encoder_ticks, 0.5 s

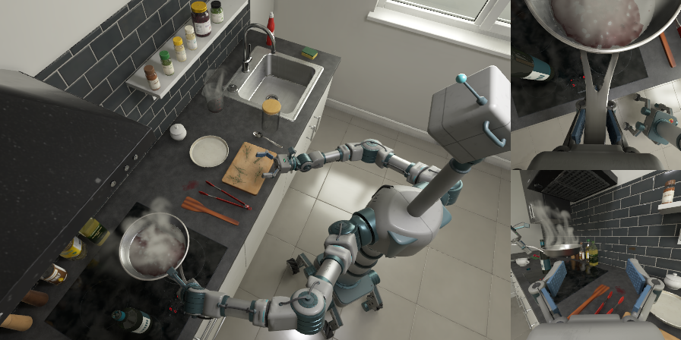R joints 73 -9 -85 74 -95 -14 -15, 458 375 287, 19 95 26, 98 -20 1, 96. L joints 51 134 -76 79 140 -55 137, 132 820 243, 48 17 -86, 33 -94 0, 5. Torso joints 409. Base. Camera -174 696 1397, 47 -23 -85, -42 -91 1
2876,1947,1076,2894,965,1888,1873,96,2631,3569,1180,2942,3642,1417,3604,5,409,0,0,2048

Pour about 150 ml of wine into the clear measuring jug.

2874,1950,1079,2899,967,1889,1868,96,2662,3583,1168,2960,3649,1439,3593,0,410,0,0,2048
